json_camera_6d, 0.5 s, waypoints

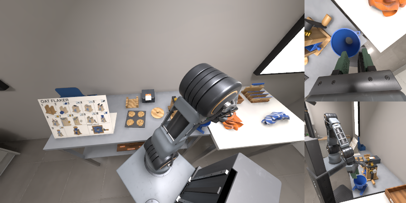R 383 107 652, 16 44 88, 87 35 -34, 36. Base. Head -44 49. Camera 742, 0 -65 -76
{"arm": {"position": [0.383, 0.107, 0.652], "rotation": [0.459, -0.825, 0.329, 0.873, 0.350, -0.339], "gripper": 0.036}, "base": [0.000, 0.000, 0.000], "head": [-0.774, 0.859]}

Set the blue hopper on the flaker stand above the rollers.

{"arm": {"position": [0.392, 0.123, 0.653], "rotation": [0.611, -0.753, 0.245, 0.766, 0.484, -0.422], "gripper": 0.036}, "base": [0.000, 0.000, 0.000], "head": [-0.774, 0.859]}
